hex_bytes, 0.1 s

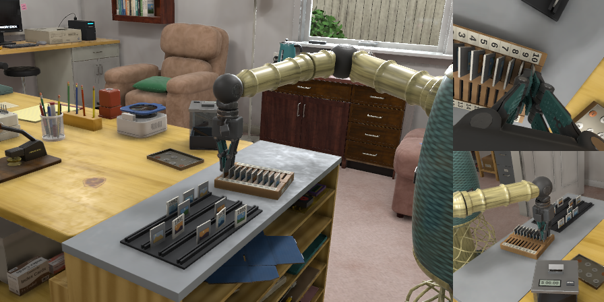R 17 491 1308, 2 100 -1, -92 3 40, 2. Camera 550, 1 32 95, 100 -3 0

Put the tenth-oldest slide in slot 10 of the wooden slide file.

807806807800800800D85
